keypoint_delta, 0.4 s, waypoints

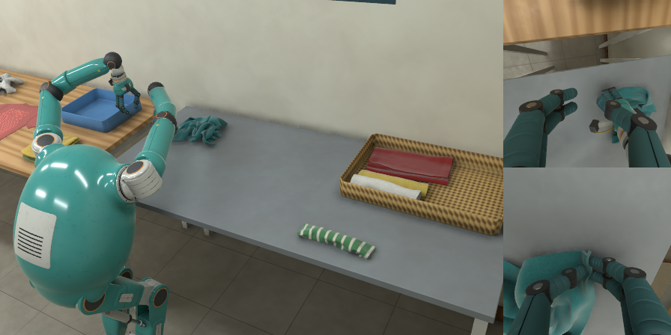R -492 1138 1984, 2 100 6, -93 0 36, 2, tips 0 -9 142, 12 10 144, -12 10 145. L -615 970 1949, 7 99 12, 65 -14 75, 27, tips 0 23 145, 12 -22 146, -12 -22 147. Base. Camera 1153, -5 56 82, 100 10 0

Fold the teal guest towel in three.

R501503501513501492484501503t500490504i500507502m500506502 L500500500503500505498501497t500500500i500500500m500500500 B500499500
